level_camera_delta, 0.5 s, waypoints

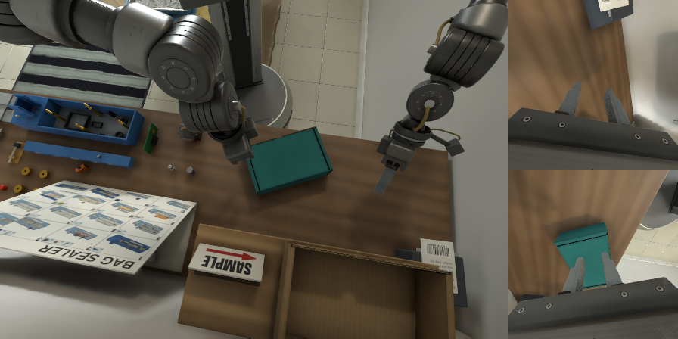R -34 519 192, 21 98 4, -28 2 96, 30. L 296 561 108, -16 73 -67, -60 -61 -52, 42. Base. Camera 1456, -3 97 26, 100 3 0

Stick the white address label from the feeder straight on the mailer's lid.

R483488487500500501500 L601525434443446544484 B500500500
